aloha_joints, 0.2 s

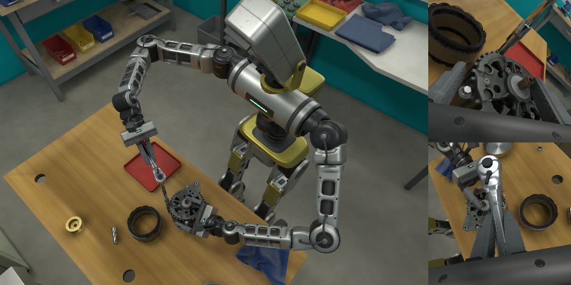R joints 85 64 -83 108 -64 58 -41, 451 -156 320, 15 68 -72, 97 -22 0, 13. L joints 41 38 -75 92 -53 20 -57, 444 -11 123, 26 -91 -33, -84 -38 39, 88. Torso joints 469. Base. Camera 655 383 1176, -39 -43 -82, -74 68 0
[0.707, 0.660, -1.302, 1.597, -0.928, 0.342, -1.001, 0.80, 1.488, 1.115, -1.445, 1.880, -1.117, 1.006, -0.709, 0.12, 0.469, 0.000, 0.000, 0.000]

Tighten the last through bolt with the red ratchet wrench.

[0.717, 0.661, -1.337, 1.594, -0.927, 0.316, -0.943, 0.44, 1.499, 1.156, -1.466, 1.969, -1.205, 0.926, -0.527, 0.00, 0.468, 0.000, 0.000, 0.000]
